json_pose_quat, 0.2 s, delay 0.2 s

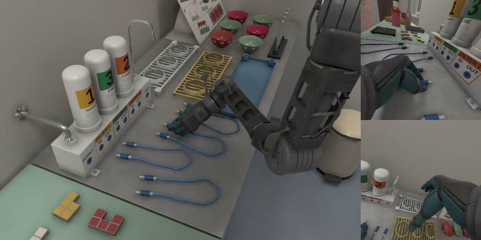R 461 -33 406, 8 5 -100, 96 -26 7, 96, tips 15 -12 123, 21 106 124, 4 106 125, -13 107 122. L 446 133 14, 72 -1 -70, -1 -100 0, 4, tips 16 -33 125, 16 -61 126, 6 -44 74, -10 -40 66. Base. Camera 94 859 737, 31 -69 -65, -91 -41 0
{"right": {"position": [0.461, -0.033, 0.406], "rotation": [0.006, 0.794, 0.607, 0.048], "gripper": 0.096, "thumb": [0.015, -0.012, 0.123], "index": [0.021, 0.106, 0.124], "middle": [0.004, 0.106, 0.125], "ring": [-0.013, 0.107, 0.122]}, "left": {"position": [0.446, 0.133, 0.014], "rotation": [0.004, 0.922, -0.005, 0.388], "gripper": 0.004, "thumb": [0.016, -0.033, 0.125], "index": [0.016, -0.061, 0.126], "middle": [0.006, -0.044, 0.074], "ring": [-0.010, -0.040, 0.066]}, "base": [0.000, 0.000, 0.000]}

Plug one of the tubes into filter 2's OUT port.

{"left": {"position": [0.478, 0.123, 0.048], "rotation": [-0.002, 0.922, 0.010, 0.387], "gripper": 0.000, "thumb": [0.017, -0.049, 0.119], "index": [0.018, -0.045, 0.119], "middle": [0.006, -0.044, 0.070], "ring": [-0.010, -0.040, 0.063]}}
